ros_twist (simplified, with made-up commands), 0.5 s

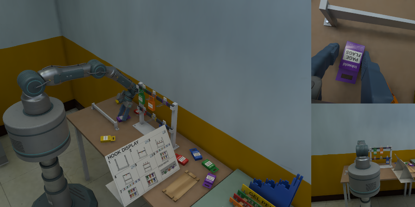R 570 -191 22, -43 26 -86, 51 86 0, 62. Base. Camera -760 -1264 1240, 73 41 -55, 50 -87 1

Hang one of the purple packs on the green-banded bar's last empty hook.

twist: {linear: {x: 0.000, y: -0.001, z: 0.001}, angular: {x: -0.01, y: -0.01, z: 0.00}}
gripper: {position: 0.045}
cmd_vel: {linear: {x: 0.000, y: 0.000}, angular: {z: 0.000}}
